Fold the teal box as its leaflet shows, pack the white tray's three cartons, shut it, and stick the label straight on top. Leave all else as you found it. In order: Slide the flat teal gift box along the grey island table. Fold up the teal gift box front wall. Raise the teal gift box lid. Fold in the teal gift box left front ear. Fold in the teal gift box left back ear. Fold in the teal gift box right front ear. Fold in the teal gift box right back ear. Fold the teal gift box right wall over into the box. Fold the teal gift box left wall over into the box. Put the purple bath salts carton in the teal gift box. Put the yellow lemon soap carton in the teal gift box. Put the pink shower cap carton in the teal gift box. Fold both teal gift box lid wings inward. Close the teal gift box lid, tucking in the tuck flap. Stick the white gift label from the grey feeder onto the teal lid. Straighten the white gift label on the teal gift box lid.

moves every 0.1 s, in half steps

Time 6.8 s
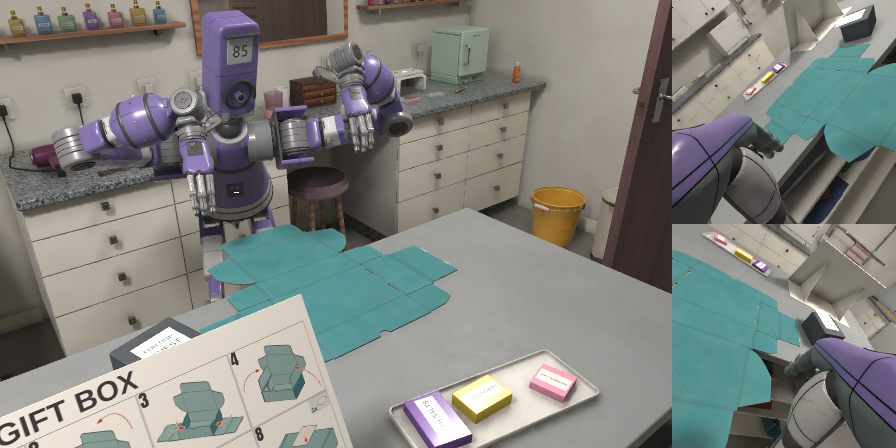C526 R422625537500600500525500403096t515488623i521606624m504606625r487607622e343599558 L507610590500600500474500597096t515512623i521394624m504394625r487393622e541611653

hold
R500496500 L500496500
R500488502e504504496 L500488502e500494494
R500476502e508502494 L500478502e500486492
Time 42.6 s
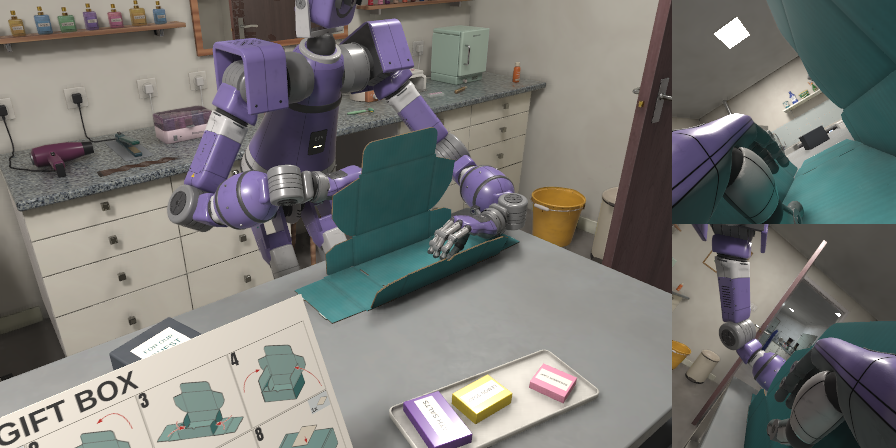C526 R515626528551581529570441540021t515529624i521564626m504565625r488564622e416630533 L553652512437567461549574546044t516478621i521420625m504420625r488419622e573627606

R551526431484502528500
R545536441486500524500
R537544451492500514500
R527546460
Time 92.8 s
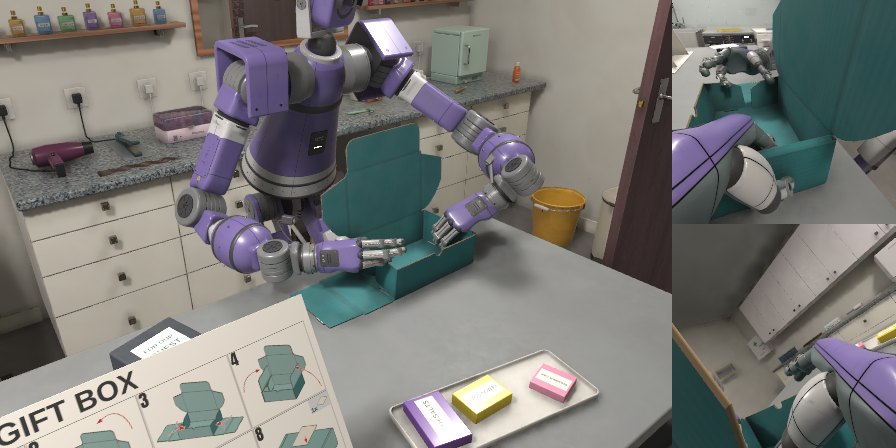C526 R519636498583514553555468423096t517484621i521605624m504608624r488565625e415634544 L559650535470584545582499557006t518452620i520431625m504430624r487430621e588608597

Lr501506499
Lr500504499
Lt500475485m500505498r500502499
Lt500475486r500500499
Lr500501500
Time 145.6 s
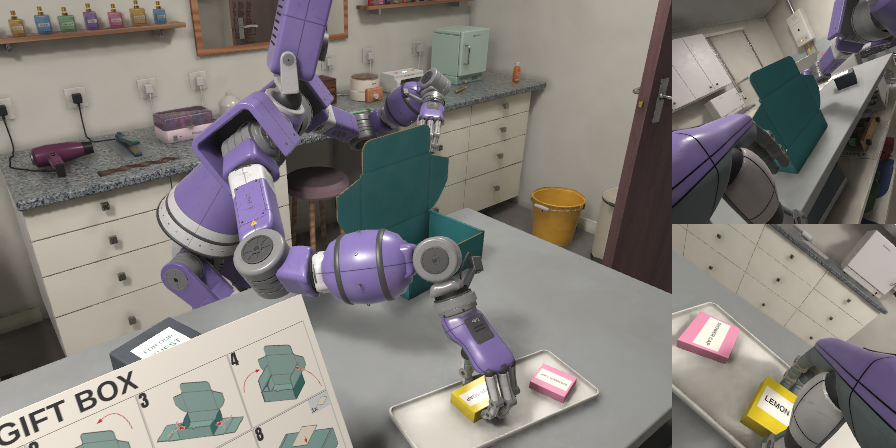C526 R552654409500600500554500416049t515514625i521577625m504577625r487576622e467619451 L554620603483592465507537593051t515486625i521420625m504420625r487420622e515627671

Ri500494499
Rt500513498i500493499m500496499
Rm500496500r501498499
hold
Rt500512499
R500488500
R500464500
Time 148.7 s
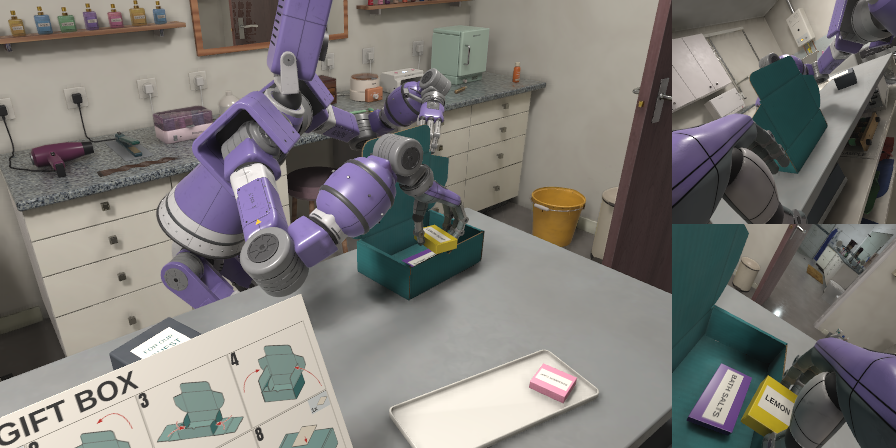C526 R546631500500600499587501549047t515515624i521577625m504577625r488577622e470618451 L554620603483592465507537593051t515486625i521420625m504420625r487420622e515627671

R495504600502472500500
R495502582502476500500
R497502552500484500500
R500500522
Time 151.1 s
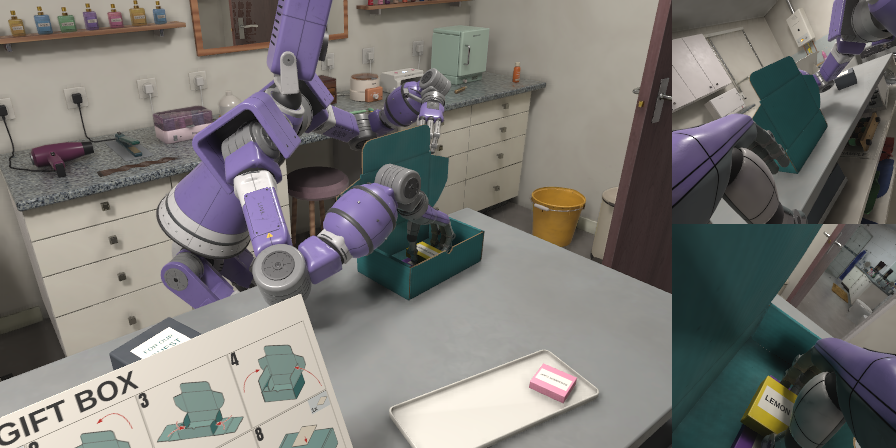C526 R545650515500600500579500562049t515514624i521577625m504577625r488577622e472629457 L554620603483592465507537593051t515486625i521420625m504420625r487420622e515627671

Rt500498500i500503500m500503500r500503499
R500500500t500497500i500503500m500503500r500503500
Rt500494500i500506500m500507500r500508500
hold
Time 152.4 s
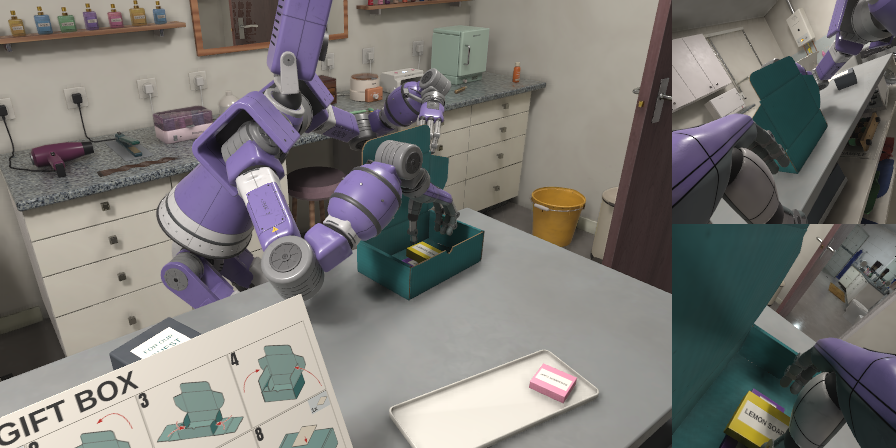C526 R545638514500600500580500561064t515507624i521586625m504586625r487587622e477625456 L554620603483592465507537593051t515486625i521420625m504420625r487420622e515627671

R525450430500526500500
R535480402500536500500
R539494393500540500500
R539498395500540500500
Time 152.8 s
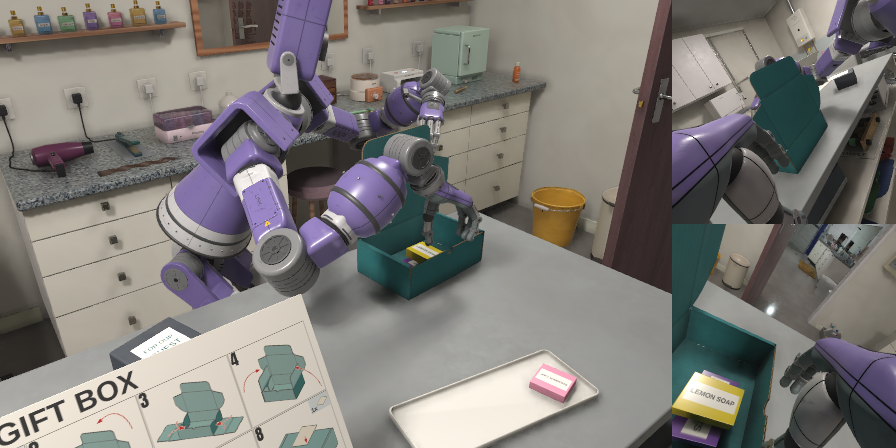C526 R553631494500600500593500538063t515508624i521586625m504586625r487587622e475620453 L554620603483592465507537593051t515486625i521420625m504420625r487420622e515627671

R539500395498542500500
R535504398498540500500
R535508402498540498500
R535512402498540498500
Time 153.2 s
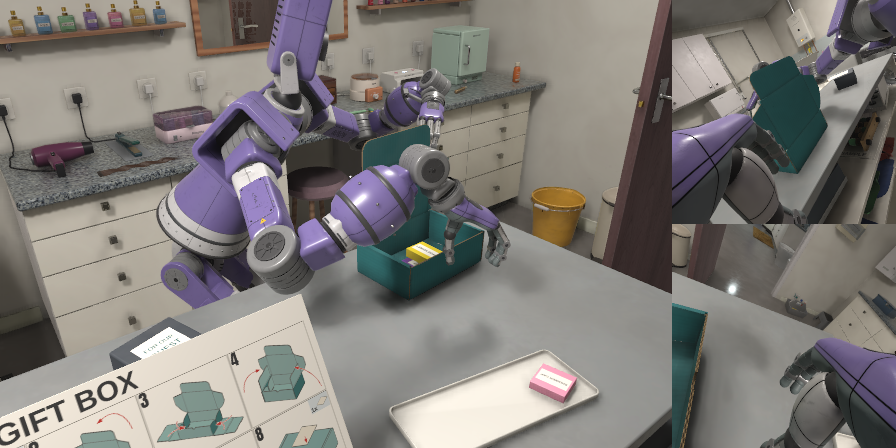C526 R561632473500600500600500509063t515508624i521586625m504586625r487587622e473618451 L554620603483592465507537593051t515486625i521420625m504420625r487420622e515627671

R535514404498540498500
R535514404498540498500
R537514405498542498500
R537512405498542496500
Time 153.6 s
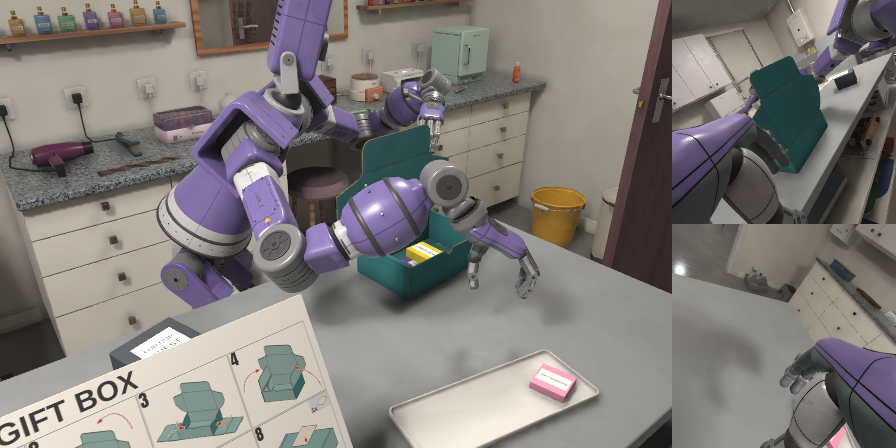C526 R568635453501600500598499480063t515508624i521586625m504586625r487587622e476617452 L554620603483592465507537593051t515486625i521420625m504420625r487420622e515627671

R535514404498540496500
R535514402498540498500
R535514404498540498500
R535512406498540498500
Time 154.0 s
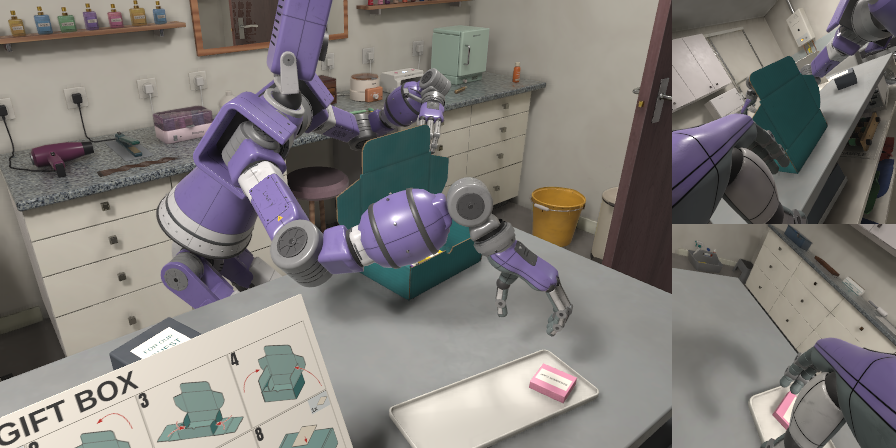C526 R575637435502600500590498456063t515508624i521586625m504586625r487587622e483617455 L554620603483592465507537593051t515486625i521420625m504420625r487420622e515627671

R537514405496540498500
R531522420496534498500
R521536450496522498500
R510534476498510500500
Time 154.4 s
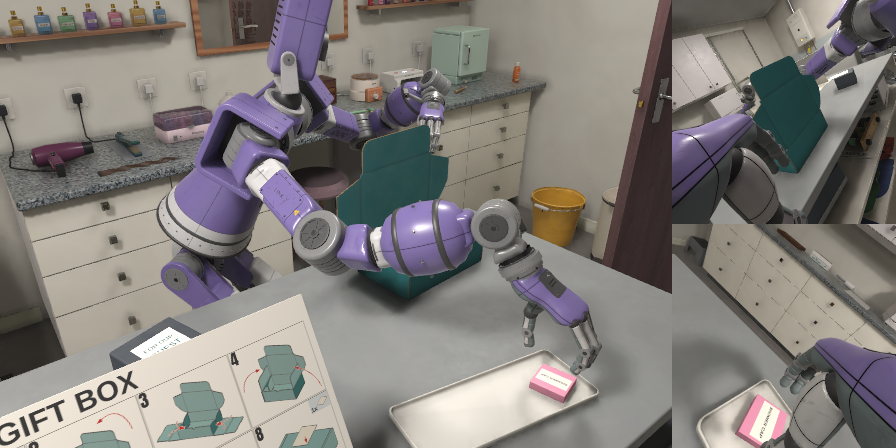C526 R581643418502600498577497436063t515508624i521586625m504586625r487587622e492614459 L554620603483592465507537593051t515486625i521420625m504420625r487420622e515627671

R504522492498504500500
hold
hold
R502498500
hold
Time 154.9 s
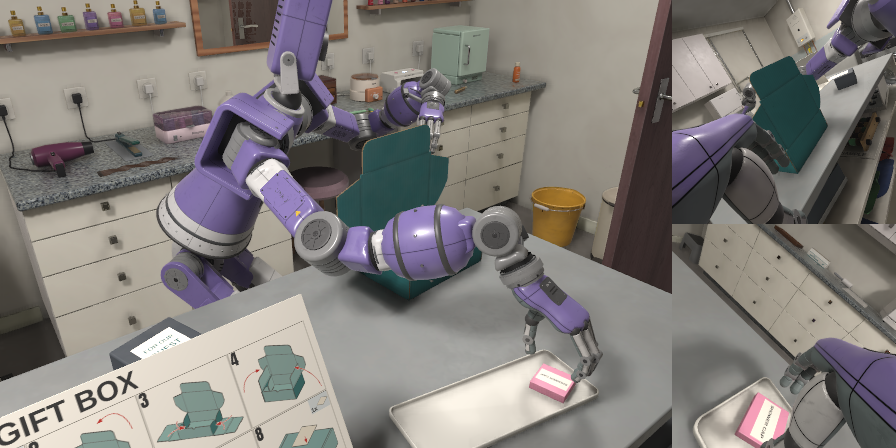C526 R581644418502600498576497435063t515508624i521586625m504586625r487587622e493615460 L554620603483592465507537593051t515486625i521420625m504420625r487420622e515627671

hold
hold
R502510500
R504522500
R506534500
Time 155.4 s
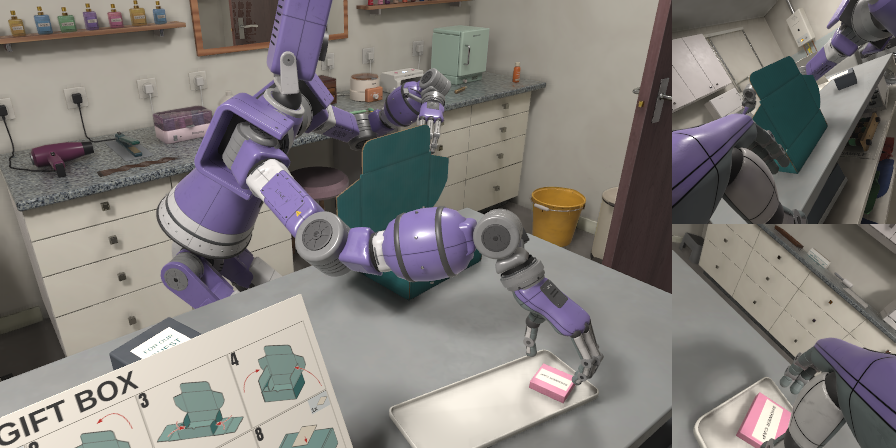C526 R582646418502600498576496435063t515508624i521586625m504586625r487587622e493615460 L554620603483592465507537593051t515486625i521420625m504420625r487420622e515627671

R504540500
R502536500
R500530500
R500514500
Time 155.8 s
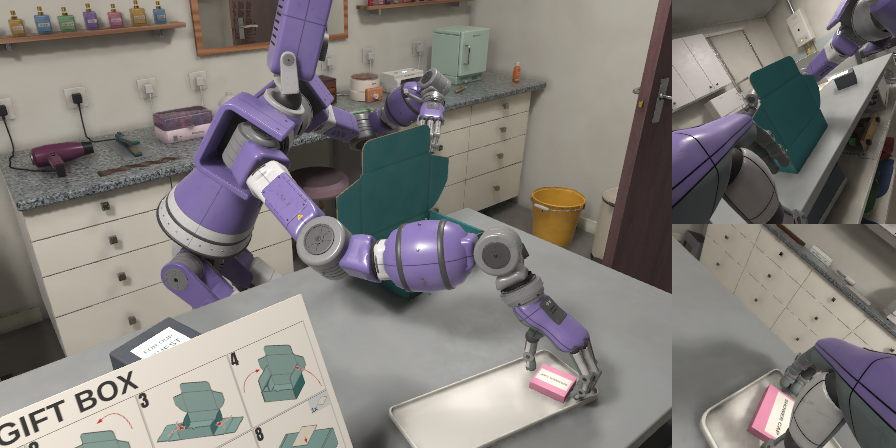C526 R582653418502600497576496435063t515508624i521586625m504586625r487587622e493618461 L554620603483592465507537593051t515486625i521420625m504420625r487420622e515627671

hold
R500500500
hold
Rt500503500i500497500m500497500r500498500
Rt500505500i500494500m500495500r500495500
Rm500495500
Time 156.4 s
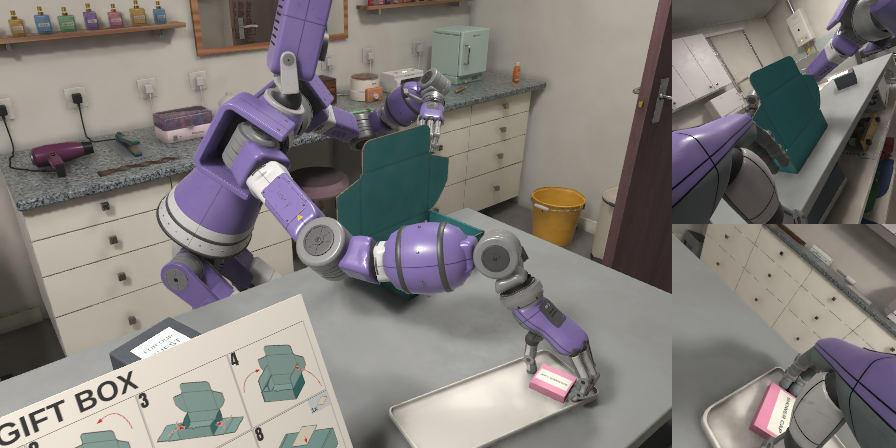C526 R582654418502600497576496435056t515511624i521582625m504582625r488584622e493618461 L554620603483592465507537593051t515486625i521420625m504420625r487420622e515627671

Rt500504500i500495500m500495500r500495500
Rt500504500i500495500m500495500r500495500
Rt500499500i499500500m500495500r500495500
Rt500503500i500499500m499500500r500495500
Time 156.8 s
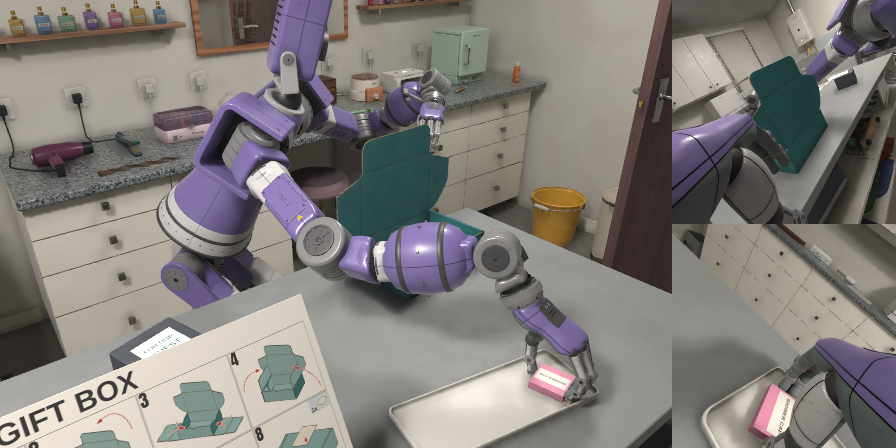C526 R582654418502600497576496435052t515511625i521579625m504579626r488579622e493618461 L554620603483592465507537593051t515486625i521420625m504420625r487420622e515627671

Rt501509500i500497500
Rt501514498i500494499m500499499r500498499
Rm501497499
Rt500512498i500492499m501495499
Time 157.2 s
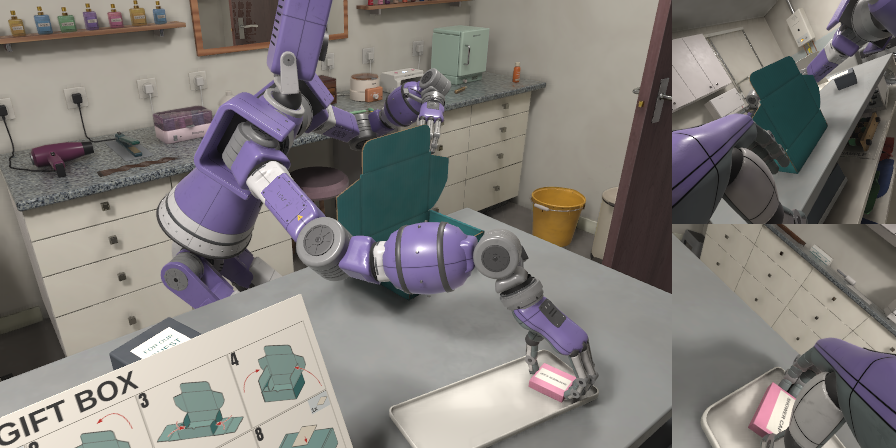C526 R582654418502600497576497435050t516514624i521579625m504579625r487578622e493618461 L554620603483592465507537593051t515486625i521420625m504420625r487420622e515627671

hold
Rt499512499
Rm500497500
R500496500
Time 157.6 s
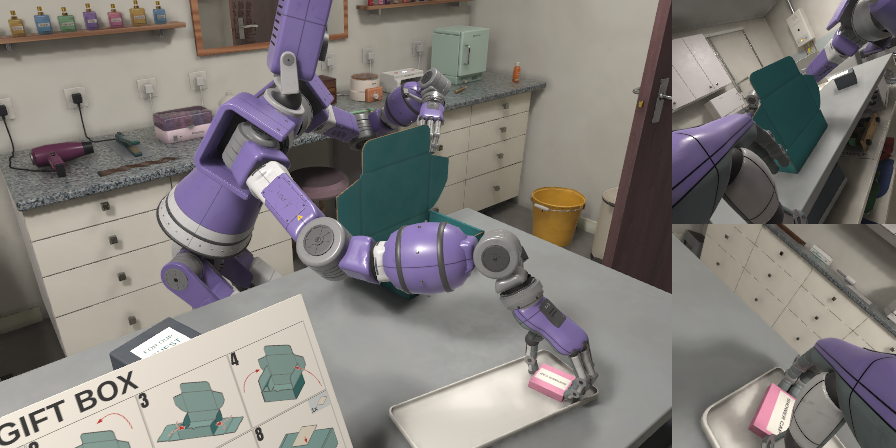C526 R582654418502600498576497435050t515513624i521578625m504578625r487578621e493618461 L554620603483592465507537593051t515486625i521420625m504420625r487420622e515627671

R500476500
R498452502500498500500
R492434520500492500500e486480484
R485428542500482500500e472484478
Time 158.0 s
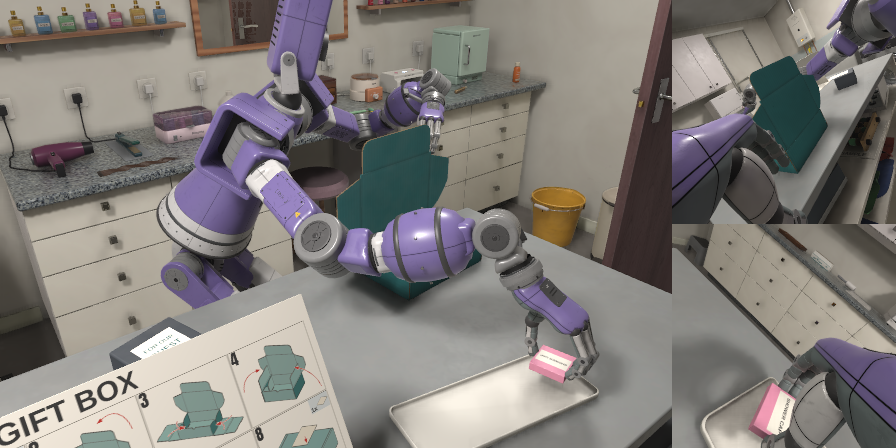C526 R581644420503600497578496438050t515513624i521578625m504578625r487578621e492616460 L554620603482592465507537593051t515486625i521420625m504420625r487420622e515627671

R475442566500472500500
R469462582500466500500
R467476590500464502500
R467482590502462502500
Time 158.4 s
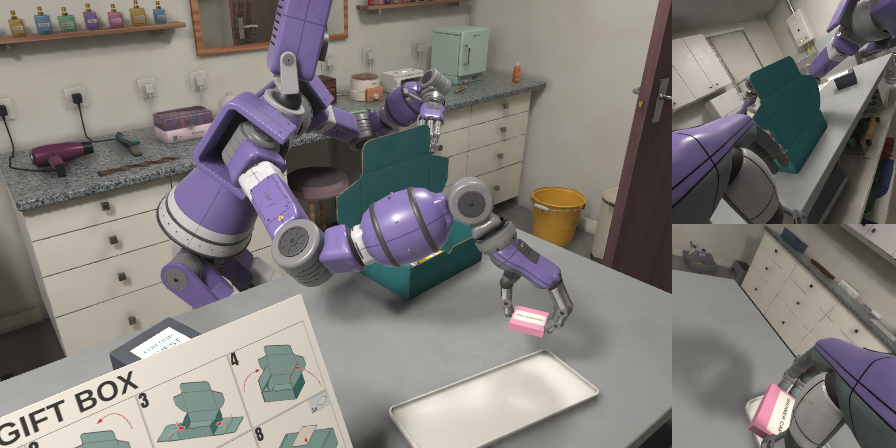C526 R575636437503600497591496458050t515513624i521578625m504578625r487578621e483616455 L554620603482592465507537593051t515486625i521420625m504420625r487420622e515627671

R465488592502462502500
R465490590502462500500
R465490592502462500500
R465490592502462502500
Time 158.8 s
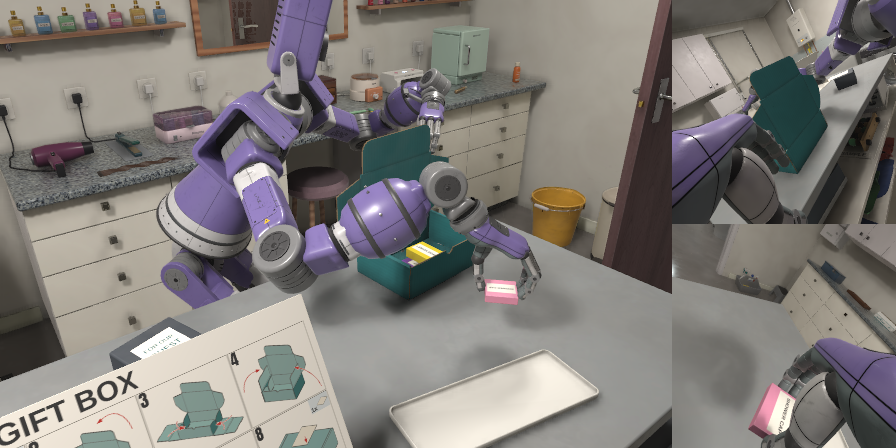C526 R568633456504600498599496484050t515513624i521578625m504578625r487578621e475618452 L554620603482592465507537593051t515486625i521420625m504420625r487420622e515627671

R465492594502462502500
R467492592502460500500
R467490590502462500500
R467490590502462502500e492494496
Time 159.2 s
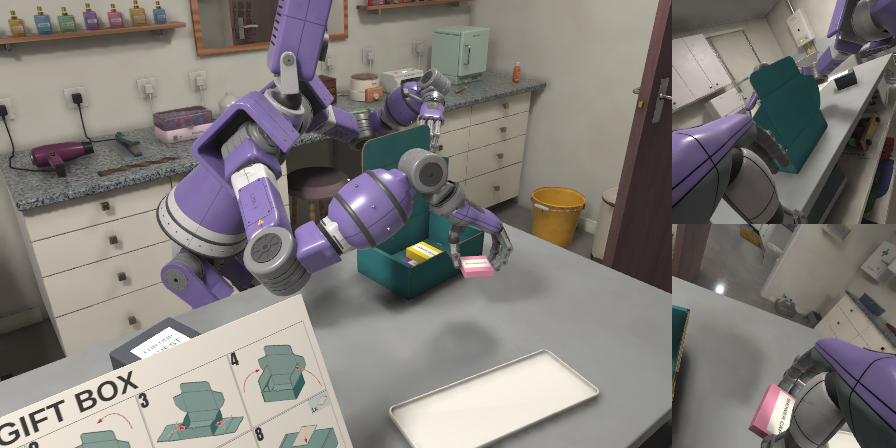C526 R561631474504600500599496511050t515513624i521578625m504578625r487578621e472618451 L554620603482592465507537593051t515486625i521420625m504420625r487420622e515627671

R465492592502462502500e500498500
R465496594502462500500e504506504
R465500598502462500500e508512506
R465502598500462500500
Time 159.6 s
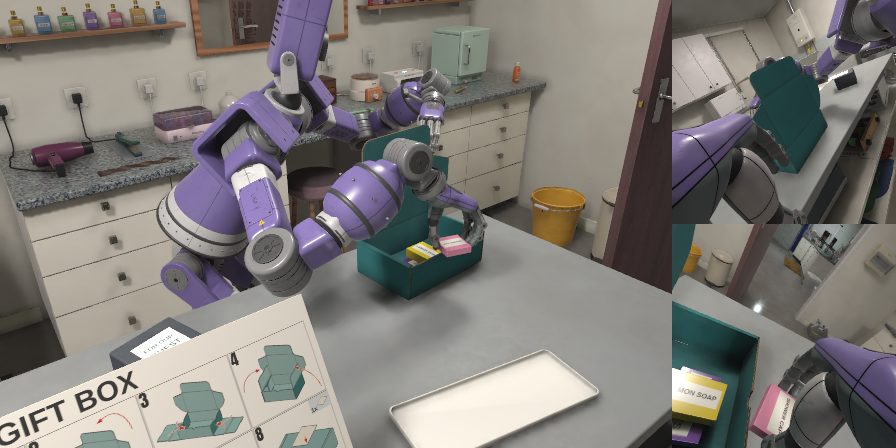C526 R553631494504600501593496537050t515513624i521578625m504578625r487578621e472619452 L554620603482592465507537593051t515486625i521420625m504420625r487420622e515627671

R463504599500462502500
R465504598502462502500
R471502580502470500500
R477502558502478500500
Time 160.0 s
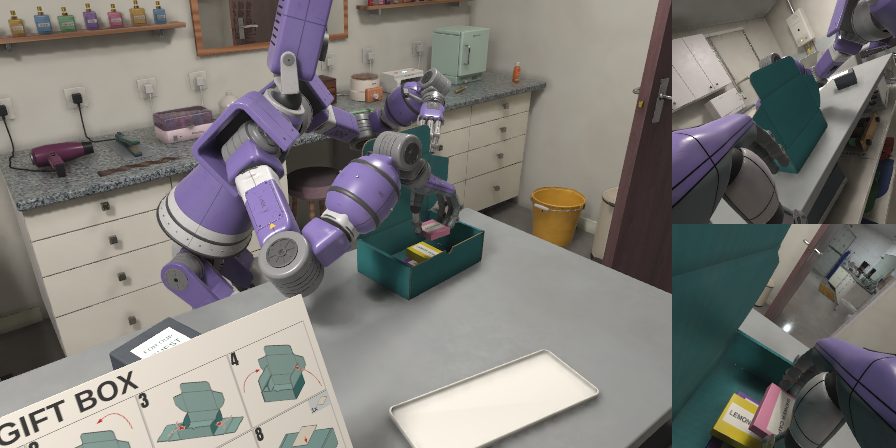C526 R546632512503600502581497558050t515513624i521578625m504578625r487578621e477622454 L554620603483592465507537593051t515486625i521420625m504420625r487420622e515627671

R488502532500488500500
hold
hold
R500500500502500500500
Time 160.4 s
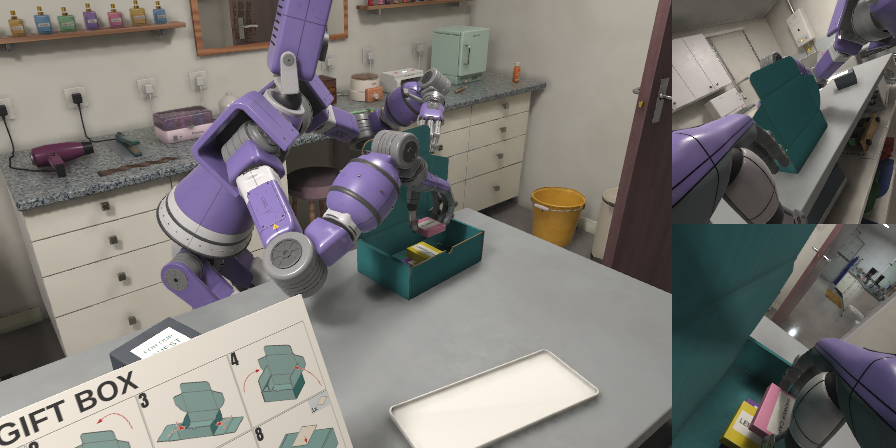C526 R545632515503600502579497561050t515513624i521578625m504578625r487578621e478623455 L554620603483592465507537593051t515486625i521420625m504420625r487420622e515627671

R500500500
hold
R502502500
R502516500
R500532500
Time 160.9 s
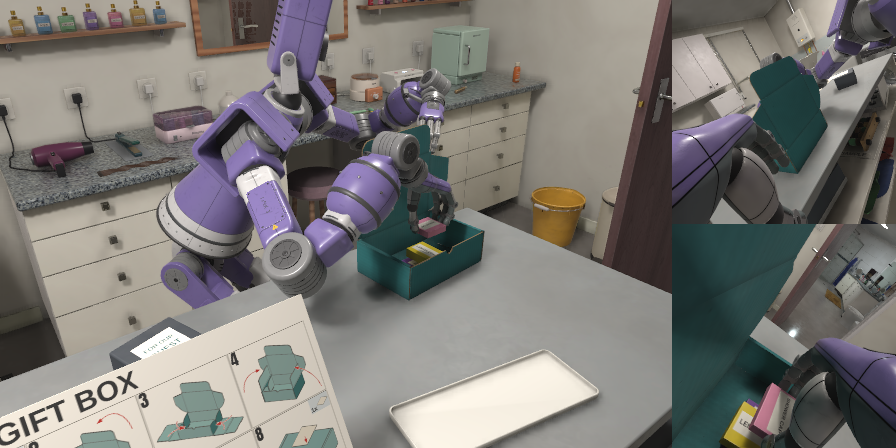C526 R545633515503600502579496561050t515513624i521578625m504578625r487578621e478623455 L554620603483592465507537593051t515486625i521420625m504420625r487420622e515627671

R500550500
R500560500t501512499m499496499r501499500
R500550500
R500530498
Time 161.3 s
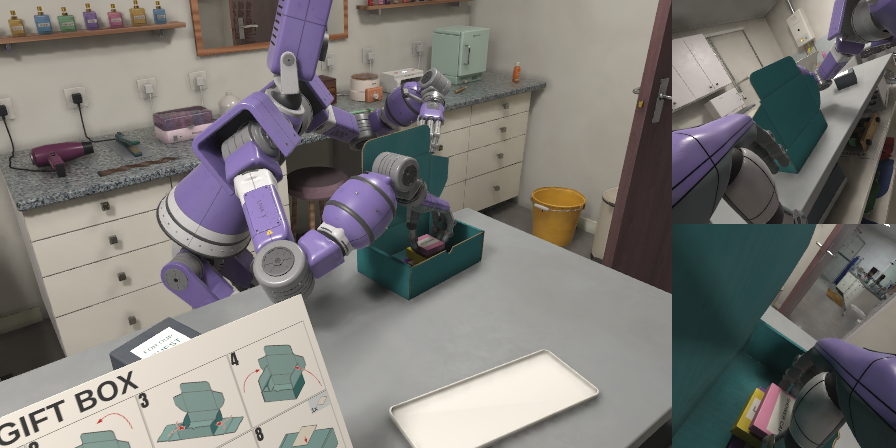C526 R545644515503600502579496561050t515513624i521578625m503578625r488578621e473627456 L554620603483592465507537593051t515486625i521420625m504420625r487420622e515627671

hold
R500504500
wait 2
Rt500506500i500497500m500499500
Rt501500500i500499500m500499500r500499500
Rt500499500i500501500m500501500r500501500
Rt500499500i500502500m500502500r500502500
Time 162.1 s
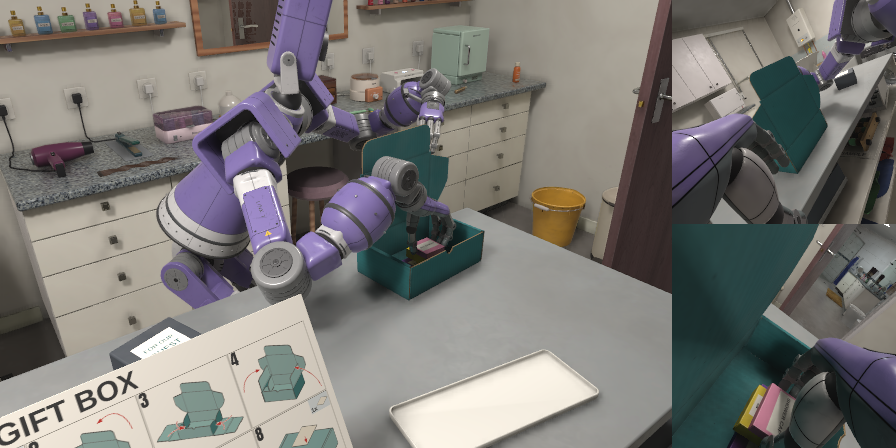C526 R545645515503600502579496561053t516511624i521579625m503579625r488578621e472628456 L554620603483592465507537593051t515486625i521420625m504420625r487420622e515627671

Rt500498500i500502500m500503500r500503500
Rt500498500i500503500m500503500r500504500
Rt500494500i500507500m500507500r500509500
Rt500496500
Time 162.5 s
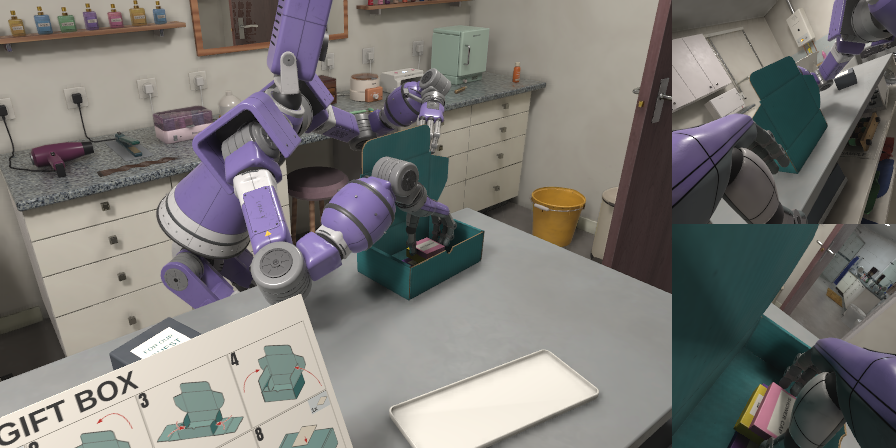C526 R545645515503600502579496561063t515507624i521585625m503585625r488585621e472628456 L554620603483592465507537593051t515486625i521420625m504420625r487420622e515627671

Rm501505500
hold
hold
hold
R500488500
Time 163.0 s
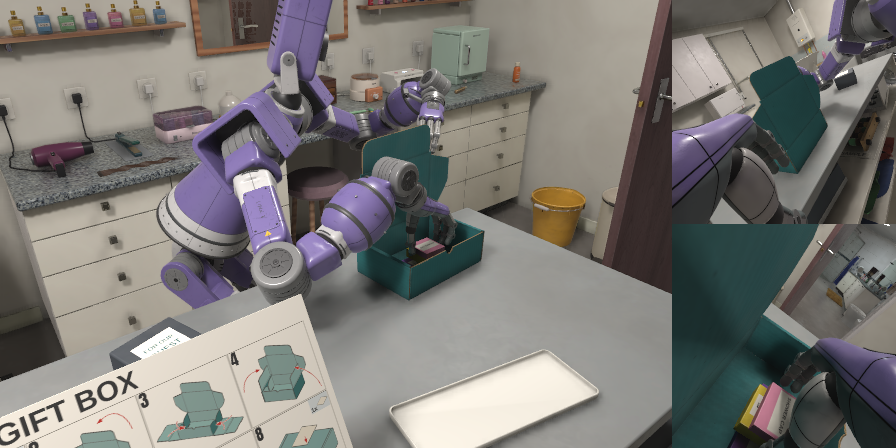C526 R545645515503600502579496561067t515506624i521587625m504588625r488588621e472628456 L554620603483592465507537593051t515486625i521420625m504420625r487420622e515627671

R500470500498500502500
R500448496496500504500
R500432486496502506500
R496436464498506504500r499500500
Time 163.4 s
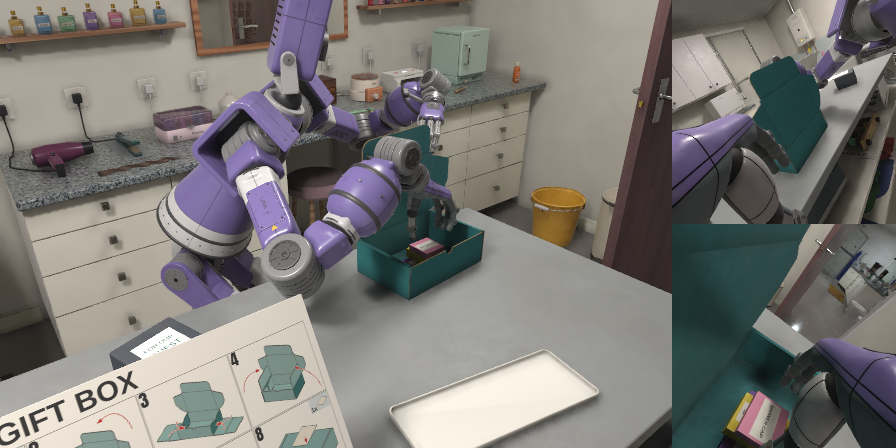C526 R545634513500600500580500560067t515506624i521587625m504588625r488588621e477624455 L554620603483592465507537593051t515486625i521420625m504420625r487420622e515627671

R493456438500512502500
R491472416500514502500
R491482414500514500500
R491486422500514500500
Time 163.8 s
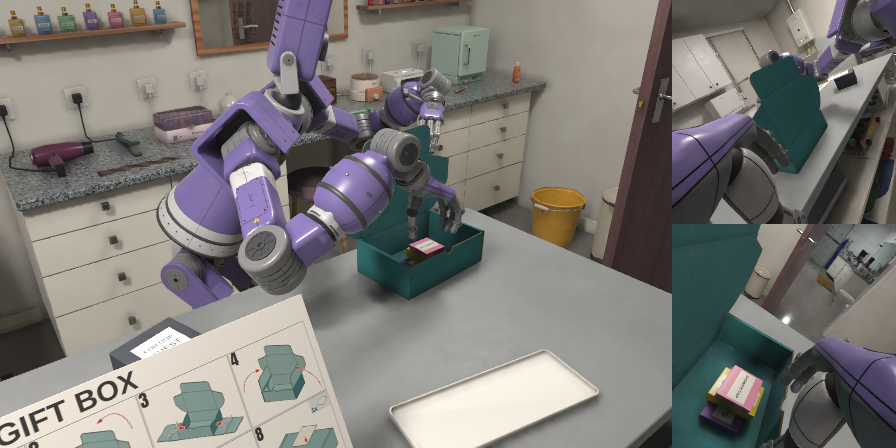C526 R543628498500600500585500553067t515506624i521587625m504588625r487588621e470617450 L554620603483592465507537593051t515486625i521420625m504420625r487420622e515627671

R493488436500512500500
R495492458498508500500
R498496480
hold
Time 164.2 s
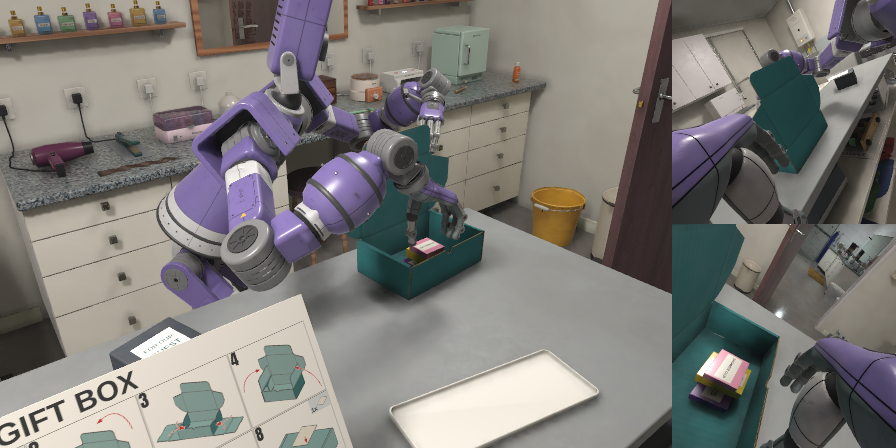C526 R542626489500600500588500548067t515506624i521587625m504588625r487588621e463613448 L554620603483592465507537593051t515486625i521420625m504420625r487420622e515627671

hold
hold
R500496502 L498496500
R500484500e500488502 L498484500e502490494
R500468500e500470502 L500466500e502476490
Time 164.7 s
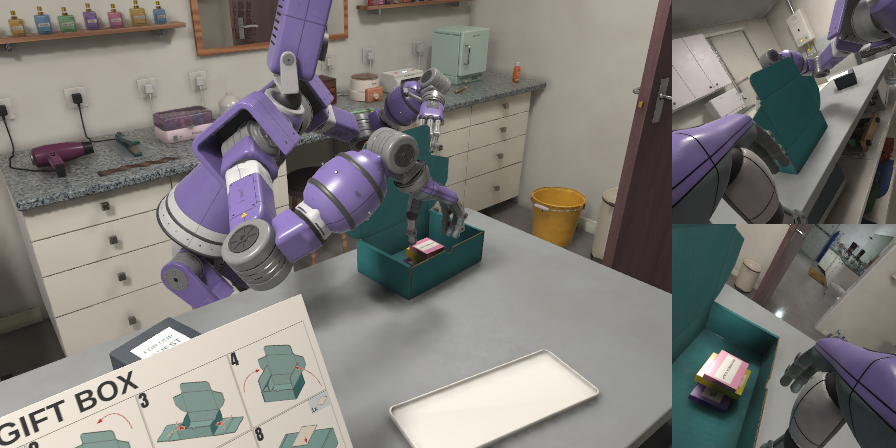C526 R542625489500600500588500548067t515506624i521587625m504588625r487588621e464612448 L554619603483592465507537593051t515486625i521420625m504420625r487420622e516627670

R500452500e500458502 L500452500500500498500e502462490
R500442500500500498500e504456502 L500444500e504454492
R500444500e504456502 L500446500e504454494
R500454500e502460502 L500454500e502458494
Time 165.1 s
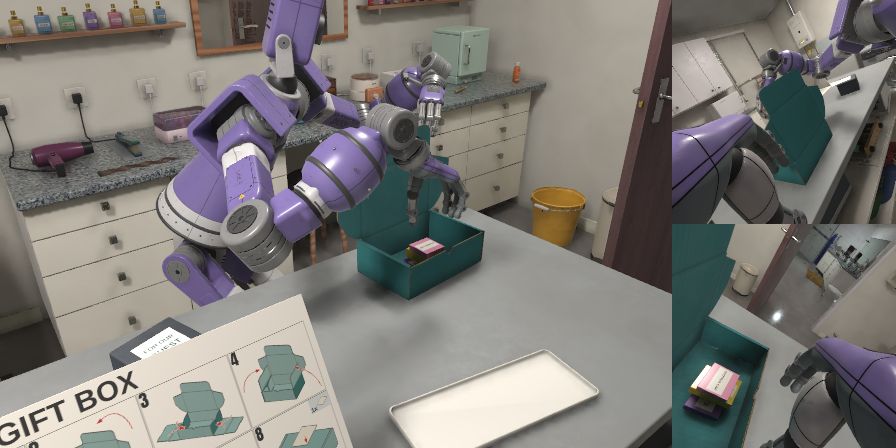C526 R542614489501600500588499548067t515506624i521587625m504588625r487588621e464603448 L554608603483592465508537593051t515486625i521420625m504420625r487420622e516618669

R500460500e500462504 L500460500e498460494
R500458500e500458504 L500456500e496458494
R500458500e498456504 L500458500e496458494
R500460500e498456504 L500460500e494458494
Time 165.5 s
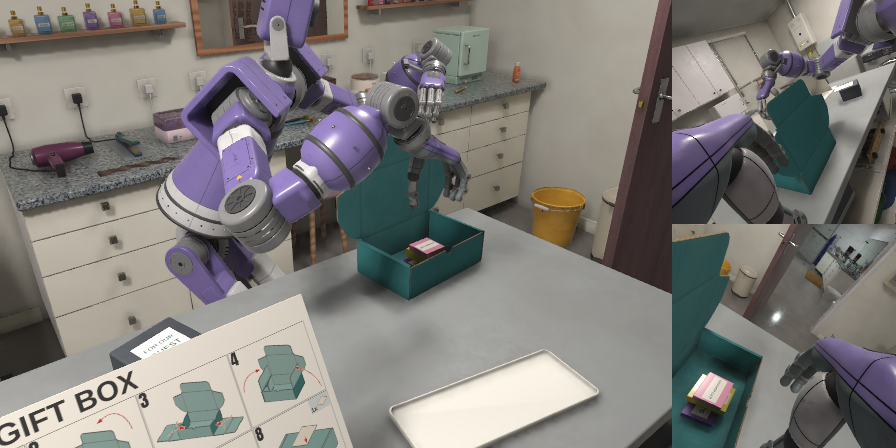C526 R542605489501600500588499548067t515506624i521587625m504588625r487588621e464595449 L554598603483592465508537593051t515486625i521420625m504420625r487420622e516609667

R500472500500500502500e494462506 L500474500e490462494
R500490500e494476506 L500490500500500502500e490476496
R500502500e496492504
L500504500
